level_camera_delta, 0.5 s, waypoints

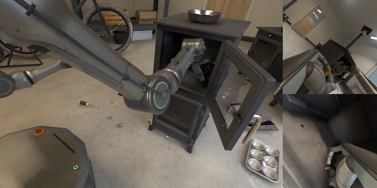R 331 407 696, 40 91 -11, 40 -7 92, 0, tips 10 42 128, 32 66 130, 8 54 83, -12 50 74, -26 48 67. L -149 323 759, 81 0 -59, -58 18 -80, 4, tips 20 -38 129, 22 -67 131, 8 -53 74, -12 -52 66, -26 -50 60. Camera 921, 2 59 81, 100 -3 0

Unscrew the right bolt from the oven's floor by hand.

R500501499500500501506t513497499i490503499m500500499r500501499l500500500 L501500500500500500496t503476487i506524482m500501501r500500501l501501501
